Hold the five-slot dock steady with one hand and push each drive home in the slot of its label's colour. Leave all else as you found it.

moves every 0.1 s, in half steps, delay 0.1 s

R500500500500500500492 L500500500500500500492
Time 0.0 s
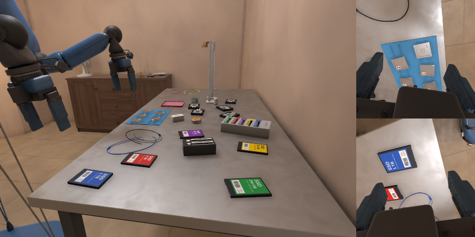C519 R418547377515599507408511537094e334511362 L443542484512599502418508556094e363510467

R496498493500504500500 L499498494497496499500
R489496485500508500500 L499496487495492498500
R479490466501518497500 L499492469487484498500
R468484447503528496500 L499488450479472496500
R458482432504536495500 L499484436472464495500
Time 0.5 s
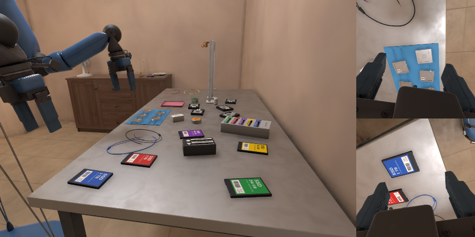C519 R415545372517598506412512546086e331511361 L444541479513599496413513547086e362510467

R452480422506542494500 L500480427469460497500
R449478416506544494500 L500480422467458502500
R449478416506546494500 L500480422464456506500
R450480418505546493500 L498482423462458510500
R450480418505544493500 L499482425461458513500
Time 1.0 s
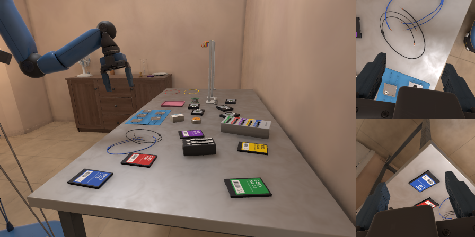C519 R401539350524597503439513578086e316514357 L443536458518594473402520503086e360511465

R450478418508544493500 L499480425463460516500
R450478418508544493500 L498478423462460519500
R450478415508544493500 L498478423463462523500
R450478415510544492500 L497478424463464528500
R451480420511542491500 L498478426462464530500
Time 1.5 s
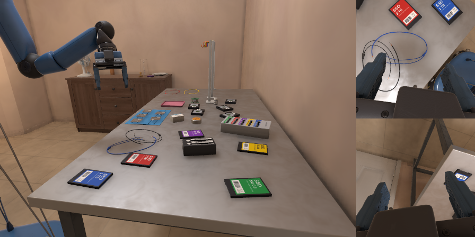C519 R388533327532595499477508597086e306514359 L443531437517584448407496463086e359512464

R454480422510540492500 L498478423461466533500
R462484436509534495500 L497478429467470535500
R474488453507524496500 L496480436471474534500
R486492471503514496500 L498484451476480527500
R494496490500506500500 L499490469483488519500
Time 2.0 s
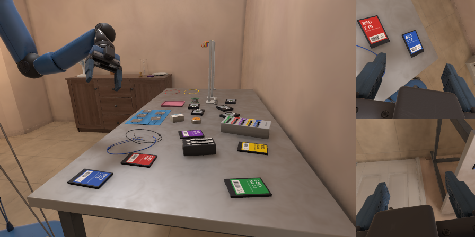C519 R377529310537593497508500600086e306514360 L442525418511569428429455446086e360511462

L500494484491494509500
R500500500 L500498496497498504500
hold
hold
hold
B501502499
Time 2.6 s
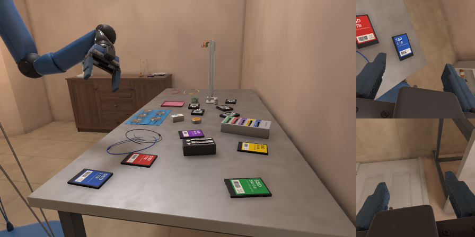C519 R377529309537593496509500600086e306514360 L442524415510565425435447446086e361511461

B504508498
B508516496
B511524494
B515531492
B518538491
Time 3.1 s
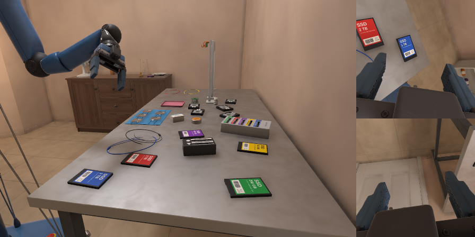C519 R381529315537593496511500599086e310514365 L447524419509566425434448447086e366511466

B521544489
B524549487
B527553486
B528556485
B529559485
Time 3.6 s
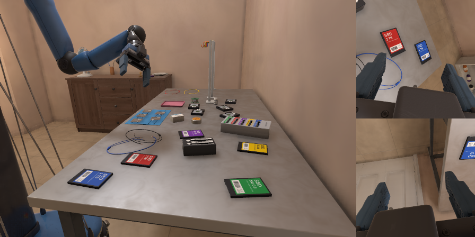C519 R396529333537593494515500599086e326514386 L467524434505565425431447450086e387511484

B530561485
B531562484
B530561484
B529560484
B528557485
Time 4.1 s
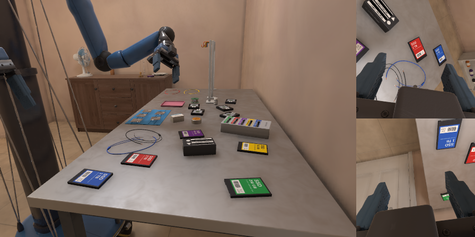C519 R417529356536593492521500598086e350514412 L494524453500565424428447454086e416511506

B526553486
B524549488
B521544489
L496498497 B518538490
B515531492
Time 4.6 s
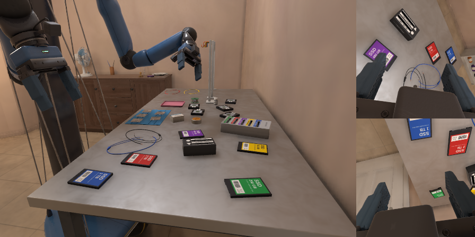C519 R434529373536593490526500597086e371514434 L516524466496565424426447458086e442511524

B512524494
B508517495
B504509497
hold
hold
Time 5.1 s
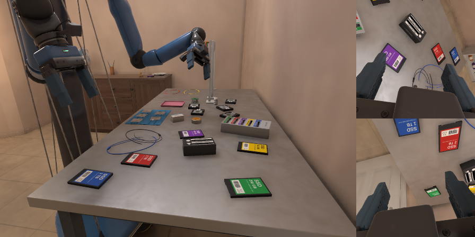C519 R441529379535593489528500596086e380514442 L525524470495565424426447459086e453511531

hold
R500508500e500508500 L500506500e500508500
R503520501e500520500 L503522501e500520500
R504532503e500534500 L504534503e500534500
R501542502e499540503 L501544502e498540501
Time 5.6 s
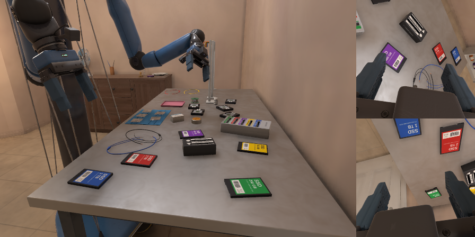C519 R440532379536593490528500596086e380516442 L524527470495565425425447459086e453513531

R497550499e496542505 L499550498e498542501
R497548499e497540504 L497546499e498542501
R499542498e500540500 L497540499e500540500
R500538500e500540500 L500538500e500540500
R501536502e502540499 L501538502e500540500
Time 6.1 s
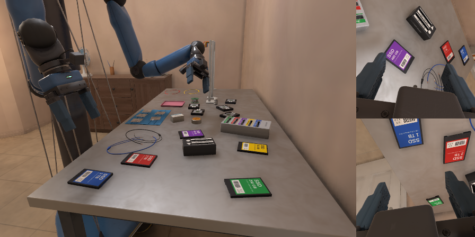C519 R440545379536593490528500596086e380527443 L524540470495565425425447459086e452524531

R501540502e500540500 L501540502e500540500
R500542500e500540500 L500540500e500540500
R499538498e500540500 L499538498e500540500
R499536498e502540499 L499536498e500540500
R500534500e501540497 L500536500e502540499
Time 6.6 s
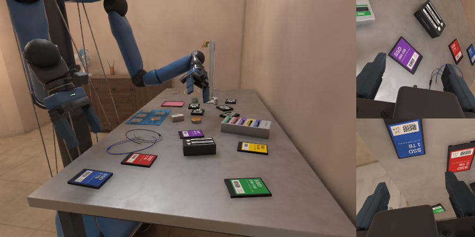C519 R440556379536593490528500596086e380539443 L524551470495565424426447459086e452536531

R500528500e504540495 L501528502e504540500
R500516500e504528495 L501516502e504526500
L500504500
hold
hold
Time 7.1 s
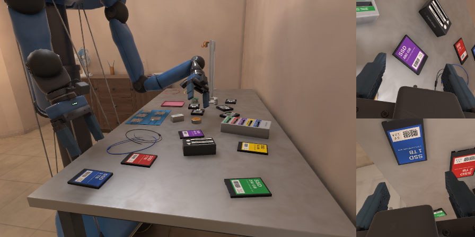C519 R440561379536593489528500596086e380547442 L524556470495565424425447459086e453544531

hold
hold
R498512501
R496528500
R490552499
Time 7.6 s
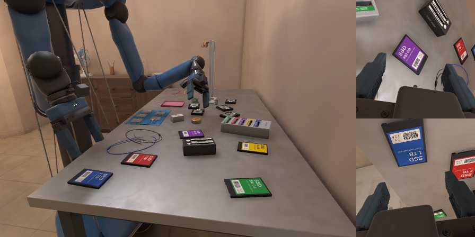C519 R440563379535593490528500596086e380547443 L524556470495565424426447459086e453543531

R486570496
R486576496
R490568499499502498500
R493550499
R496534500500500500460
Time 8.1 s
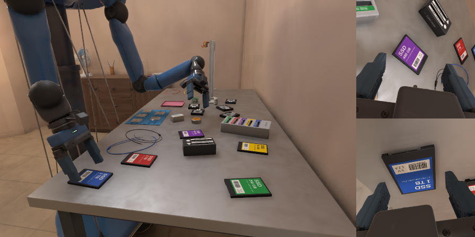C519 R437581378536593490529500596086e375546450 L524556470495565425425447459086e453543531

R498520501500500500460
R500510500500500500460
hold
R500502500500500500460
R500502500500500500460
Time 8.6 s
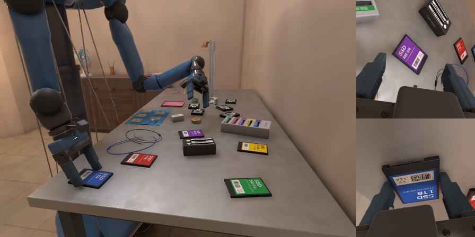C519 R436585378536593489528500596069e375546451 L524556470495565424425447459086e453543531

R500502500500500500490
R500502500500500500490
R500502500500500500490
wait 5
R500492500 L498498492497496506500
R501478502 L495494482494492515500
R510460506496494497500 L490490466490488526500
R522446511491488496500 L489484451485482538500
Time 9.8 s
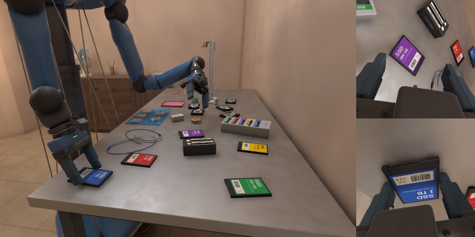C519 R437582378536593489529500596069e375546451 L523556468494564423430442458086e453543531

R542444522481476490500 L487480443485480547500
R563450536472464486500 L484478438484480553500
R579452543467458482500 L483478436483480555500
R587450545463454479500 L484478438486482556500
R589452549462454478500 L484478438486486556500
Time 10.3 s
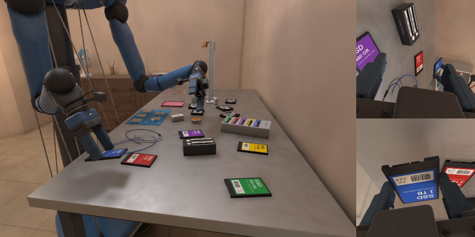C519 R450568386549585482504519598069e371545452 L519551452484546413471413459086e455542528

R590456551461456476500 L485478440487488555500
R591458552460456474500 L487482448491490549500
R589462553460456474500 L489486460493494536500
R588468554462460473500 L495490478494496522500
R589472556462462473500 L497496490497498511500
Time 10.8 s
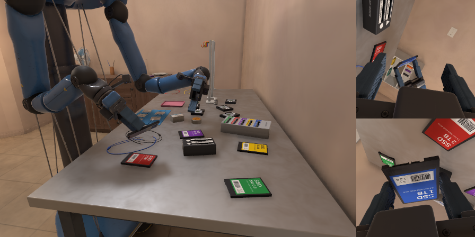C519 R475557400574564479473556578069e366545448 L516546437475528407519407468086e458541524

R589474558462464473500
R588478559463466470500
R581480555466468471500
R570482548469474474500
R551488533478482480500
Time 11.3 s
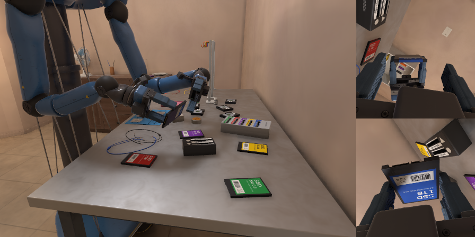C519 R499550415592537489471585543069e370546443 L515545436475525407523408469086e458541523

R531492522487490489500
R515496510494494494500
hold
hold
hold
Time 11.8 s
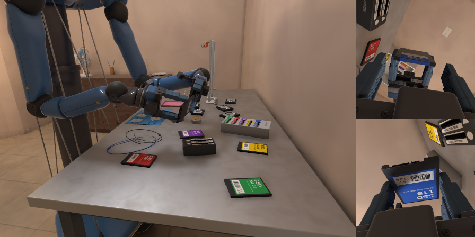C519 R507548421596526494477592530069e373546441 L515545436475525407523408469086e458541523

L496500493
L491502484
L483506473
L479506466
L483504470
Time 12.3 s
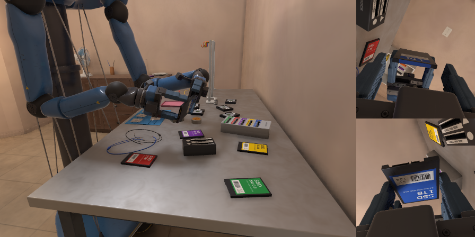C519 R507548421596526494477592530069e373546441 L513546432475525407523408469086e457541523

L489504481498502501500
L495502491
L497500499500500500500
L498498501
L500498500500500500460
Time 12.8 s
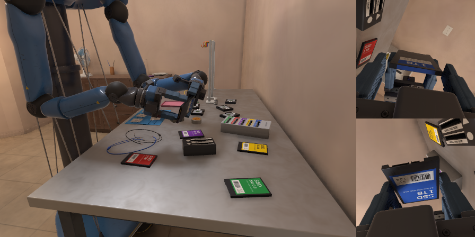C519 R507548421596526494477592530069e373546441 L511547428474525407523408469086e456541521

L500500500500500500460
L500500500500500500460
L500500500500500500460
L500498500500500500490
L498498501500500500490
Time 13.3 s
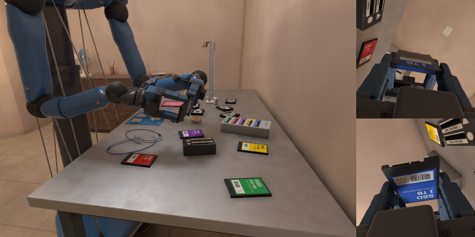C519 R507548420596526494477592530069e373546441 L511547428474525407523408469069e456541521

L498500501500500500490
hold
hold
hold
L500498500
hold
hold
hold
R500500500500500500517
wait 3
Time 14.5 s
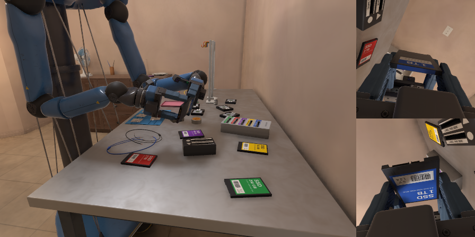C519 R507548421596526494477592531070e373546441 L511547428474525407523408469069e456541521

hold
hold
R494498501
R486496499
R478494498495498503500 L503500501501500497500
R471494498487494505500 L505498502503500496500
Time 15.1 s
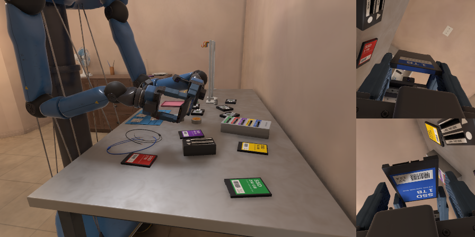C519 R506548420596526494477592530086e372546442 L511547428474525407523408469069e456541521

R481498504476490506460 L519496505509498491500
R506504515465484511460 L541492512519498480500
R528510526455478514460 L561490519529498470500
R545514535450474514500 L577488523537500463500
R552516540450472514500 L585486526542502460500
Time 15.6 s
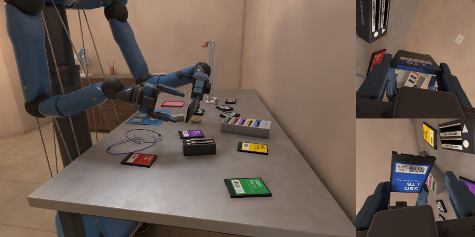C519 R504548423594533498467594501086e373546442 L519545430480541411510410457069e462539519

R552518544450470514460 L589484528544502459500
R550516545452470513460 L587482529545504461500
R550514545454468512460 L586480530546508463500
R552516544453466510460 L586480530548510466500
R553516546453466510460 L586480530549510468500
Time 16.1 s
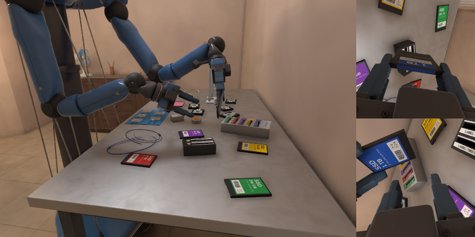C519 R519553435589545506464578449042e390546439 L543541438499577436478438425069e479527510

R553516546455464509472 L587480532550512470500
R551516547457462508500 L587478532551514472500
R551516547456462507500 L576486529546512476500
R551514550457460506500 L561502523538510481500
R551514550459458505500 L541522516527508487500
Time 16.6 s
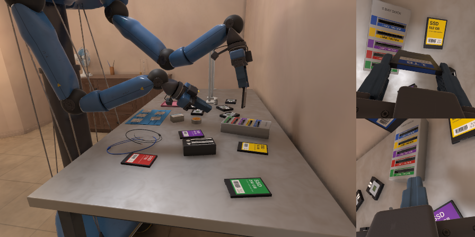C519 R534558448582556513484544412000e408543440 L567536447517595476458485411069e492510499

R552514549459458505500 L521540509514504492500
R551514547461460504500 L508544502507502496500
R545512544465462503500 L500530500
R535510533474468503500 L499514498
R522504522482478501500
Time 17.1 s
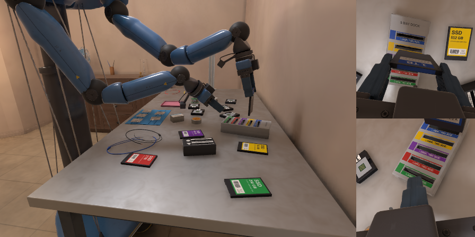C519 R548562461573566520520508402000e427535443 L573544449523597489454501411069e493507497

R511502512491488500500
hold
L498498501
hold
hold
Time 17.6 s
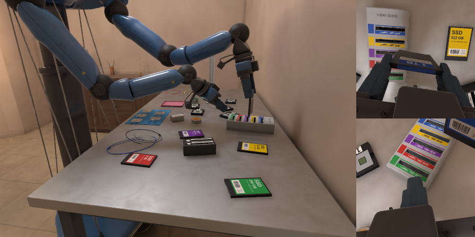C519 R552563464570568522531500405000e432532444 L573545449523597488454500411069e493507497

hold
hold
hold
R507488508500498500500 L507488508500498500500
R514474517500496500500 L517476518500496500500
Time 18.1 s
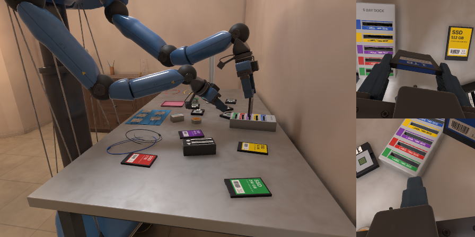C519 R552563464570568522530500405000e432532444 L573545449523597488454500411069e493507497

R528452530500492500500 L531456535498492501500
R540436542500488500500 L542442550498488501500
R544428546498486501500 L549432555500486500500
R540434542498486501500 L547436552502488499500
R527452528 L535450538502490499500
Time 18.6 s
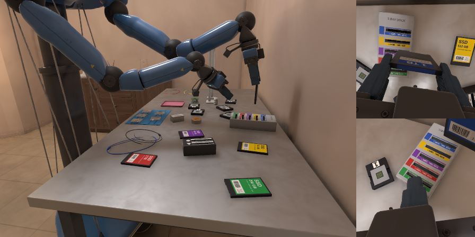C519 R560550473567568528539500408000e442523447 L582533459523597490462499408069e500500500

R513472516502496499500 L520470523500494500500
R504488507 L508486510
hold
hold
hold
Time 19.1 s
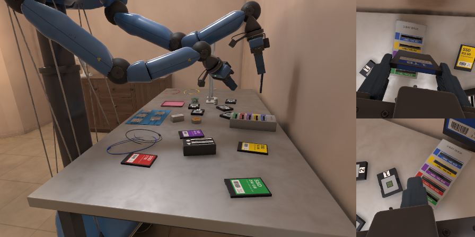C519 R564543477566568531542500409000e448518448 L587525465524597491466500406069e504494502

R500504500 L498502501
R500514500e500516500 L498512501e498518501
R497530499e500532500 L500528500e500534500
R499542498e500542500 L500542500e500542500
R502550499e498542501 L502552499e498546501
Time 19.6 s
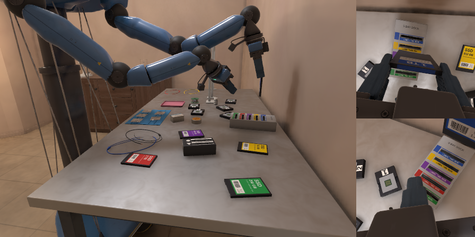C519 R564548477566568531543500409000e447521448 L587530465524597491466500406069e504498502

R500550500e498542501 L500550500e498546501
R498542501e498540501 L498540501e498542501
R498536501e500538500 L498536501e500540500
R498536501e500538500 L500536500e500540500
R500538500e500540500 L500536500e500540500
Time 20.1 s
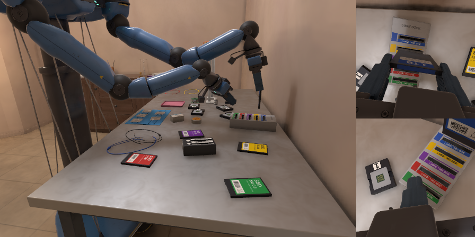C519 R564561477566568531543500409000e447533448 L587543465524597491466500406069e504510502

R500536500e500540500 L500536500e500542500
R500528500e503538501 L500530500e502538499
R500514500e503524501 L499514498e502524499
hold
hold
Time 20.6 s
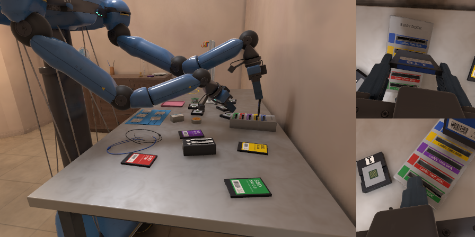C519 R565568477566568531543500409000e448543448 L588550465524597491466500406069e504519502

L498500501
hold
hold
R503506501 L503502501
R504512503498498501500 L507502501500498500500
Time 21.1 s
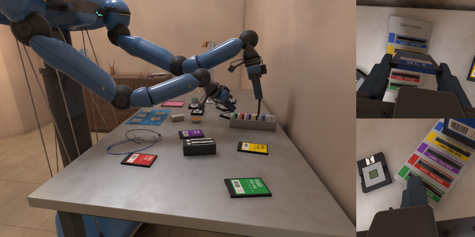C519 R565568477566568531542500409000e448543448 L588550465524597491466500406069e504519502

R505518502 L514504501
R505522502 L522510502
R503520501 L525510500499498498500
R500514500 L522510499
R500514500 L516508500
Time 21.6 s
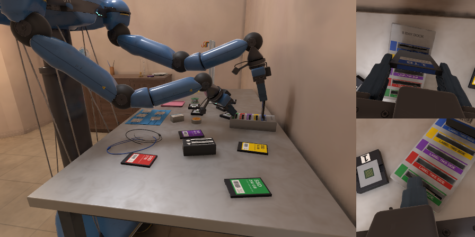C519 R566572477566568532543500410000e448542448 L593553465525597491468500405069e507514502

L507510501
L504512500
L504516500
L503514501
L500514500
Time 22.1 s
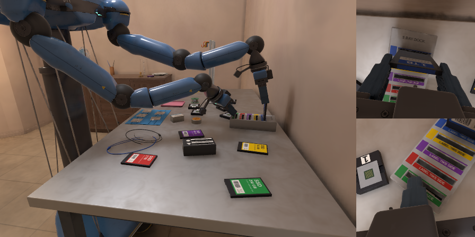C519 R566572478567567532543500410000e448542448 L594556465525596491468500405069e508512502

L500512500
L500510500
L500506500501500502500
hold
hold
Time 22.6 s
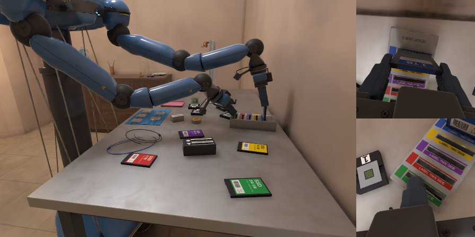C519 R566572477567567532543500410000e448542448 L594558465525596491468500405069e507513502

L500506500
L500510500
L500516500
L500520500
L501522502
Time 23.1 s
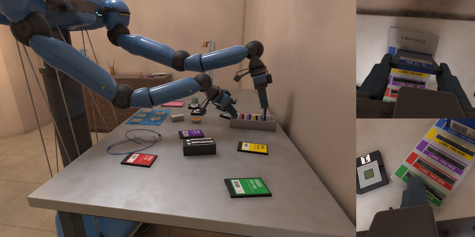C519 R566572477567567532543500410000e448542448 L594561465525596491467500405069e507513502

L501520502
L501526502
L501534502
L500536500
L500532500
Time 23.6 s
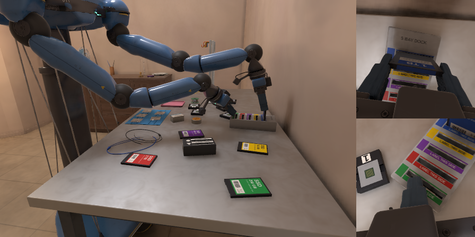C519 R565572478567568532543499410000e448542448 L594563465526596491467500405069e507514502

L501530502
hold
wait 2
L501524502
L500520500
L498512501
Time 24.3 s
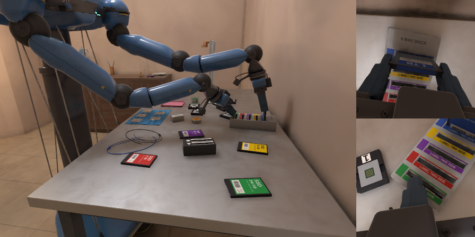C519 R565572478567568532543499410000e448542448 L594564465526596491467500405069e507514502

L498504501
L498500501
L500496500
hold
hold
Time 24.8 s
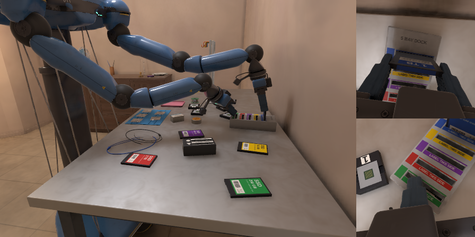C519 R566572477567567532543500410000e448542448 L594564465525597491467500405069e507514502

L501496502502500499517
hold
hold
hold
hold
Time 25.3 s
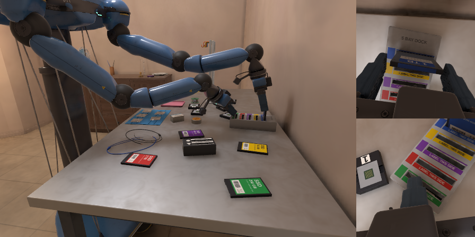C519 R566572477567568532543500410000e448542448 L594563465525596492468500405086e507514502

hold
R497510499 L502496499
R493500499 L502486499
R487482493499502503500 L499468498498498501500
R482462485499506503500 L496450497495496503500
R478460464499514507540 L487442493486494508500
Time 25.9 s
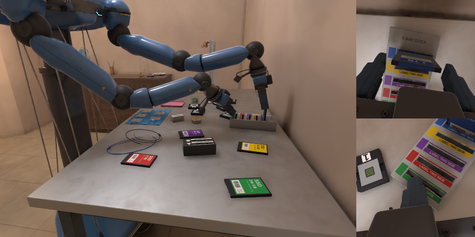C519 R565571477566568531543500410000e447543448 L595559465525597492468500405086e507513502

R478476437501524513540 L478448489477490515500
R481492412501534518540 L469458485468486525500
R483500395500542521540 L461464480459482534500
R481502389499546523540 L456466479458480540500
R480502385498546522540 L454464480458480544500
